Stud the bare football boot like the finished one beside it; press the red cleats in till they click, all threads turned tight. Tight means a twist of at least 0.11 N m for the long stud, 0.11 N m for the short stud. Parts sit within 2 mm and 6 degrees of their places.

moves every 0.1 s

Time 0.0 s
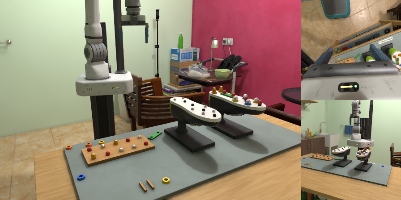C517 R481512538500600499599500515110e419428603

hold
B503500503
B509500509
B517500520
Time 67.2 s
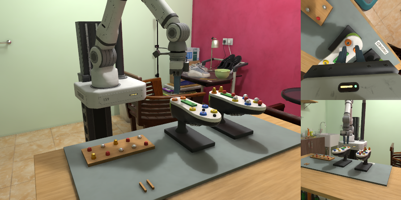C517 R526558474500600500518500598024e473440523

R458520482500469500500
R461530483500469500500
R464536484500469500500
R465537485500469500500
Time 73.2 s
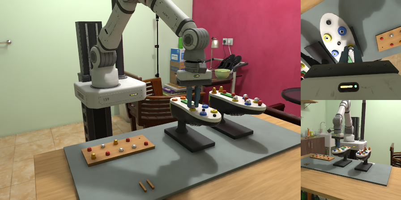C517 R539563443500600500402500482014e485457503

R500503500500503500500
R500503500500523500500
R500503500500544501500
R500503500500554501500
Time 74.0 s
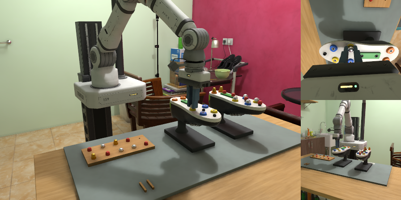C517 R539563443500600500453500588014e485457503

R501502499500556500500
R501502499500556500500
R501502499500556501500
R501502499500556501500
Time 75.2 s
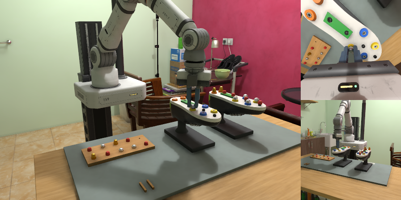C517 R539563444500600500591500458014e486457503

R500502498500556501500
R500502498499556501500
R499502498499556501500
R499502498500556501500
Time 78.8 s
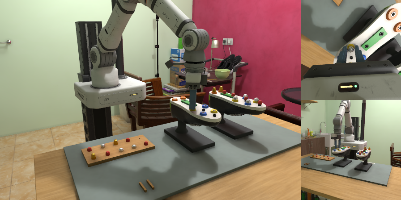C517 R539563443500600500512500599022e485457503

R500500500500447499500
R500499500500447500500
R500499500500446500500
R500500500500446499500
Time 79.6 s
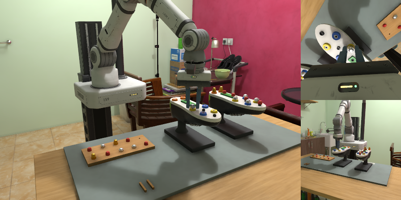C517 R539563443500600501401500515022e485457502

R499499500500489500500
hold
R500500500500500500478
hold
hold
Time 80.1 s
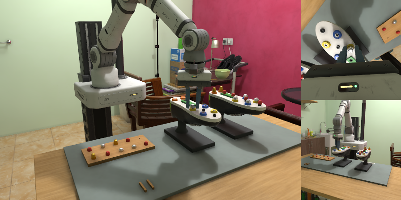C517 R539563443500600501401500511021e486457502

hold
hold
hold
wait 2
R500499500499523500500
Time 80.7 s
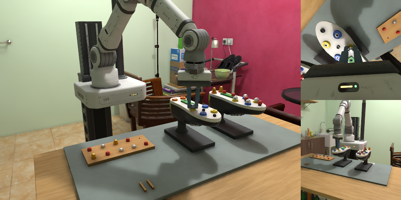C517 R539563443500600501401500511014e486457502

R500499500499545500500
R500499500500553500500
R500499500500553501500
R500499500500553501500
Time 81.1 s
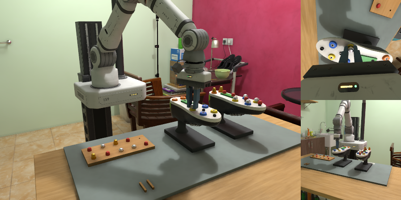C517 R539563443500600500433500574014e485457503

R501499500500553501500
R501499500500554501500
R501499500500554501500
R501499500500553500500
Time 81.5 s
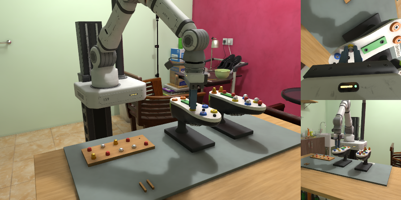C517 R539563443500600500508500600014e485457503

R501499499500553500500
R501499499500554501500
R501499499500554501500
R501499499500553500500
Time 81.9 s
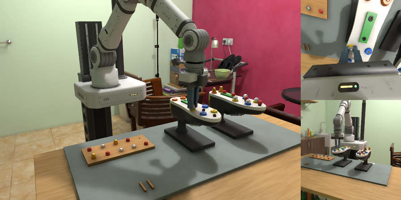C517 R539564443500600500577500564014e486457503

R500499499499553500500
R500499499499554501500
R500499499500554501500
R500499499500553500500
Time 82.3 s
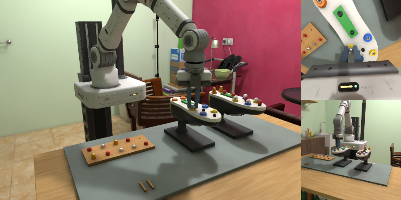C517 R539564444500600500599500488014e486457503

R500499499500553501500
R500499499500554501500
R499499499499554501500
R499499499499553501500
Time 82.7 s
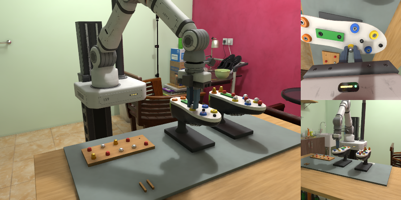C517 R539564443500600500560500420014e485457503

R499499499500553501500
R499499499500554501500
R499499499500554501500
R499499500500553501500
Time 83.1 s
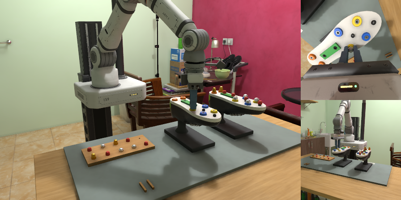C517 R539564443501600500484500401014e485457503

R499499500500550501510
R499499500500531501508
R499499500500511501500
hold
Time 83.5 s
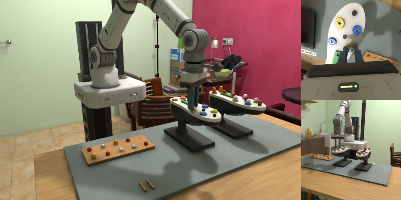C517 R539563443500600500441500420023e485457503

R500500500500496500500
R500500500500477500500
R500499501500458500500
R500499501500449499500
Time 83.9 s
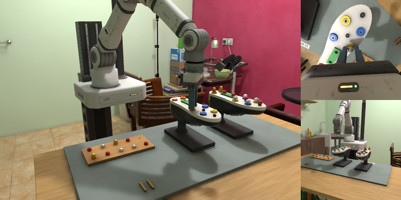C517 R539563443500600500470500405022e486457503

R500500500500447499500
R499500500500446500500
R500500500500446500500
R500500500500446499500
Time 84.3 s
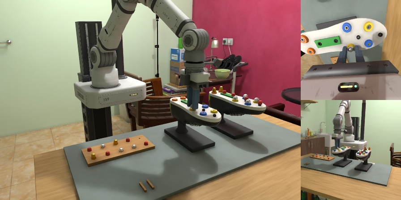C517 R539563443500600500548500412022e485457503

R500500500500447499500
R500499500500447500500
R500499500500446500500
R500500501500446500500
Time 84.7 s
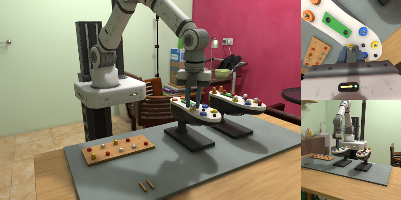C517 R539563443500600500596500474022e485457503

R500500500500447499500
R500500500500447499500
R499500500500447500500
R500500500500446500500
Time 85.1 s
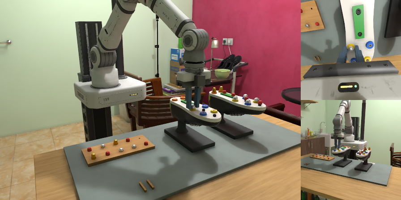C517 R539563443500600500586500551022e485457503

R500499500500446500500
R500499500500447500500
R500500501500447499500
R500500501500447499500
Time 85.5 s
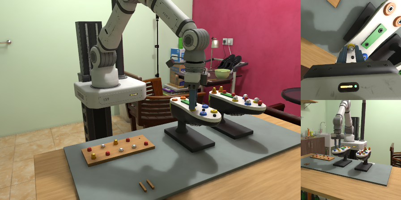C517 R539563443500600500523500597022e485457503

R499500500500446500500
R500500500500446500500
R500500500500447499500
R500499500500447499500
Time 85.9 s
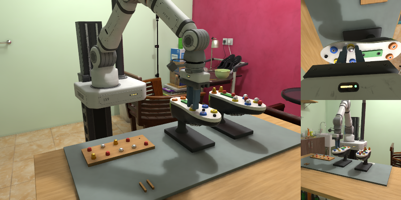C517 R539563443500600500446500584022e485457503

R500499500500446500500
R500500500500446500500
R500500500500450499500
R499500500500469499500
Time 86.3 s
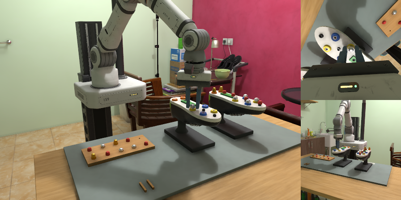C517 R539563443500600500402500520022e486457503

hold
hold
R500499500500500500478
hold
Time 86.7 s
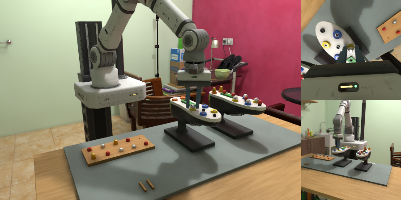C517 R539563443500600500401500511022e485457503

hold
hold
hold
hold
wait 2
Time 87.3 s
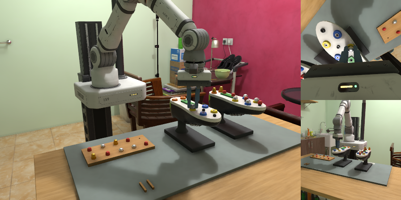C517 R539563443500600500401500511014e485457503

R500500500500523500500
R500500500500545501500
R500500500500552501500
R500500500500553501500
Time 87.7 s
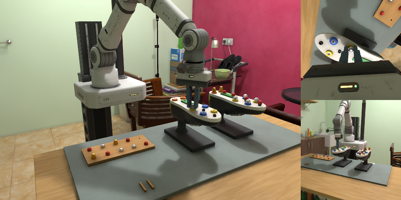C517 R539563443500600500420500559014e485457503

R500500500500554501500
R500500500500554501500
R500500500500553501500
R501500500500553501500
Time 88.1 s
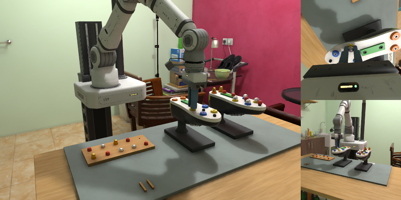C517 R539563443500600500487500599014e485457503

R501500500500554501500
R501500500500554500500
R501500499500553500500
R500500499500553500500
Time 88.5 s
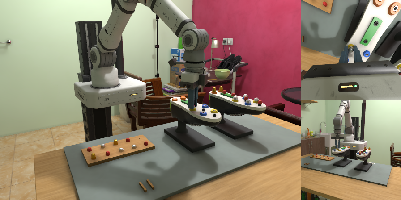C517 R539563443500600500563500578014e485457503

R500500499500554501500
R500500499500554501500
R500500499500553501500
R500500499500553501500
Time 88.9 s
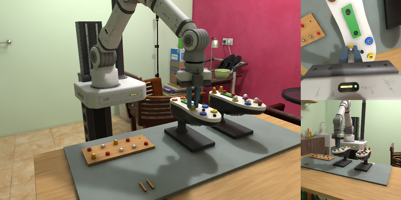C517 R539563443500600501600500509014e485457503

R500500499499554501500
R500500499499554501500
R500500499500553501500
R499500499500553501500
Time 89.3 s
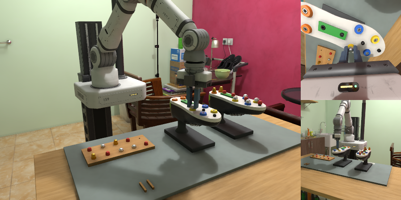C517 R539563443500600500575500434014e486457503

R499500499500554501500
R499500499500554501500
R499500499500553501500
R499500499500553501500
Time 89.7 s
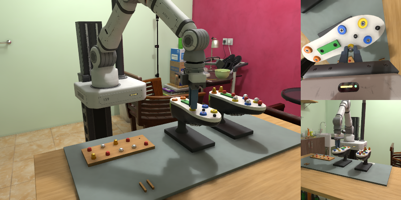C517 R539563443500600500505500400014e485457503

R499499500500554501500
R499499500500550501510
R499499500500531501507
R499499500500511501500
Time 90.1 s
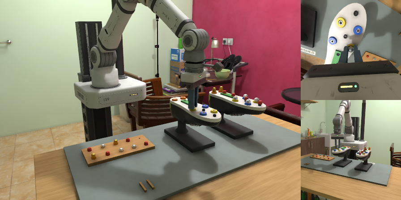C517 R539563443501600500442500419020e485457503

hold
R500500500500496500500
R500500500500478500500
R500500500500458500500
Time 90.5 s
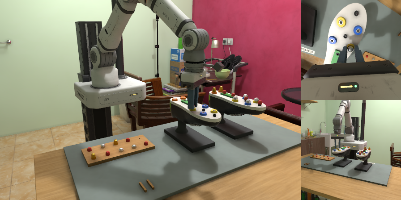C517 R539563443500600500452500412021e485457503

R500500501500448499500
R500500501500446499500
R500500500500446499500
R500500500500447500500
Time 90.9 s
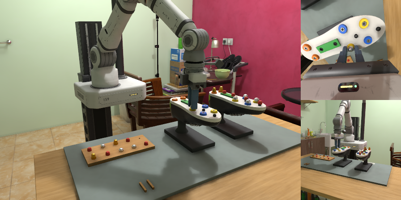C517 R539563443500600500529500404021e485457503

R500500500500447500500
R500499500500446499500
R500499500500446499500
R500500500500447500500
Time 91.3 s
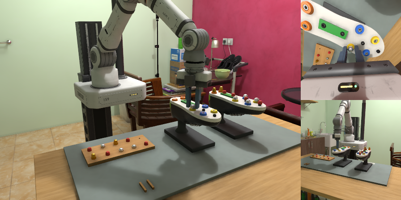C517 R539563443500600500589500455021e485457503

R500500500500447500500
R500500500500447499500
R499499500500447499500
R499499501500446500500
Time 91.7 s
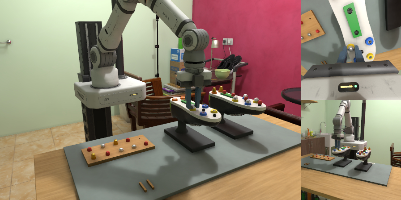C517 R539563443500600500595500533021e485457503

R500500500500446500500
R500500500500447500500
R500500500500447499500
R500500501500446499500
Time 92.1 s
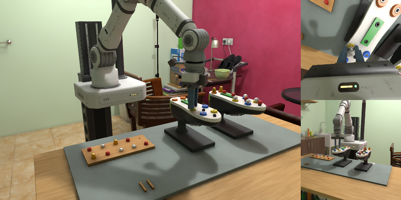C517 R539563443500600500542500591021e485457503

R500500500500446500500
R500500500500447500500
R500500500500447499500
R500499500500446499500
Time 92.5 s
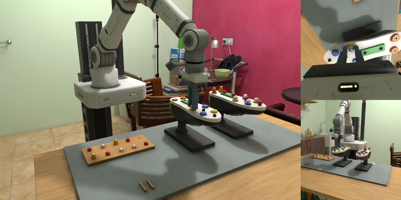C517 R539564443500600500463500593021e485457503

R500499500500446500500
R500500500500447500500
R500500500500447499500
R499500500500450499500
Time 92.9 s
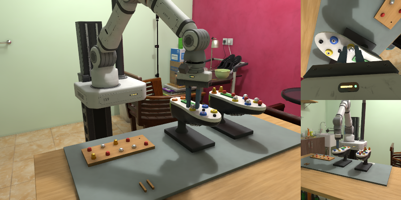C517 R539563443500600500408500538021e486457502

R499499500500469499500
R500499500500489500500
hold
R500500501500500500478
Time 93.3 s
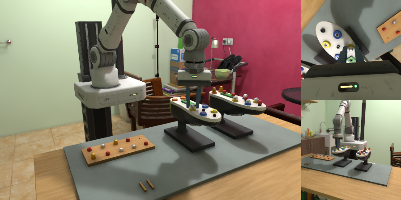C517 R539563443500600500401500511021e486457503

hold
R500500500
hold
hold
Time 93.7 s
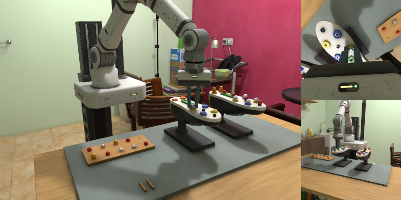C517 R539563443500600500401500511014e485457503

hold
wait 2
R500500500500523500500
R500500500500545501500
R500500500500553501500
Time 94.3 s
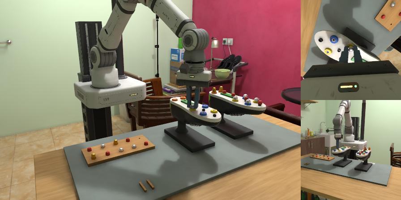C517 R539563443500600500414500551014e485457503

R500500500500553501500
R500500500500553501500
R500500500500553501500
R500500500500554501500
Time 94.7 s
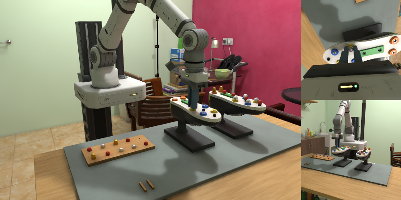C517 R539563443500600500477500597014e485457503

R500500500500554501500
R500500500500553501500
R500500500500553501500
R500500500500554501500
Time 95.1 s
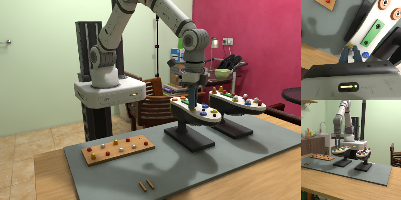C517 R539563443500600500555500584014e485457503

R500500500500554501500
R500500499500553500500
R500500499500553500500
R500500499500554501500
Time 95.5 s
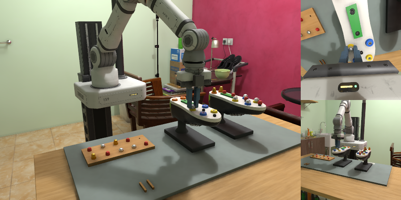C517 R539563443500600500598500519014e485457503

R500500499500554501500
R500500499500553501500
R500500499500553501500
R500500499500554501500
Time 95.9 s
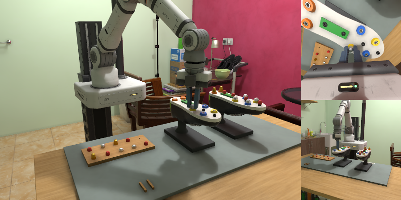C517 R539563443500600501582500442014e486457502

R500499499499554501500
R500499499499553501500
R500499500500553501500
R500499500500554500500
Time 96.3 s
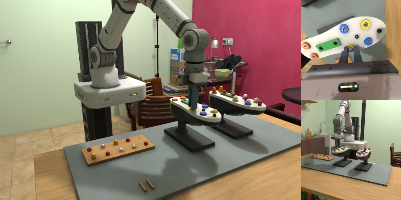C517 R539563443500600500515500401014e486457503

R500499500500554501500
R500499500500553501500
R500499500500550501510
R500499500500531500507
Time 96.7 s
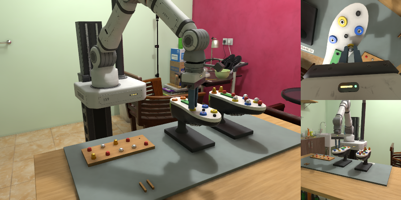C517 R539563443500600501444501417016e486457502

R500499500499511500500
R499500500
R499500500500496500500
R500500500501477500500
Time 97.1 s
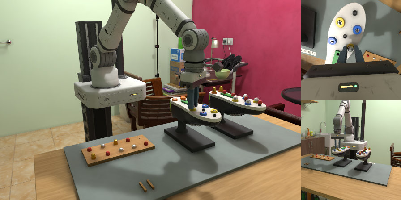C517 R539563443500600500446500416021e485456503

R500500500500458500500
R500500500500449500500
R500500501500447499500
R500500500500446499500
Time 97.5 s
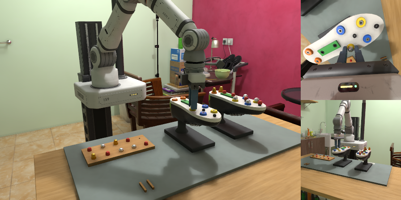C517 R539563443500600500519500402021e485457503

R500500500500446499500
R500499500500446500500
R499500500500447500500
R500500500500447499500
